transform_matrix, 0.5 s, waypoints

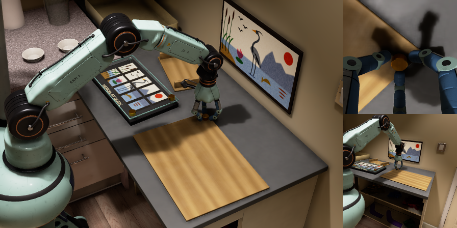R 595 21 23, -1 0 -100, 97 23 -1, 31, tips 0 -24 147, 20 12 146, -20 11 146. Base. Camera -19 -1202 1171, 28 71 -64, 93 -36 0
matrix: -0.234 0.972 -0.009 0.595 0.972 0.234 0.000 0.021 0.002 -0.009 -1.000 0.023; gripper: 0.031; thumb: 0.000 -0.024 0.147; index: 0.020 0.012 0.146; middle: -0.020 0.011 0.146
base: 0.000 0.000 0.000

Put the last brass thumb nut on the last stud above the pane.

gripper: 0.007; thumb: 0.000 -0.015 0.147; index: 0.013 0.008 0.147; middle: -0.013 0.007 0.147
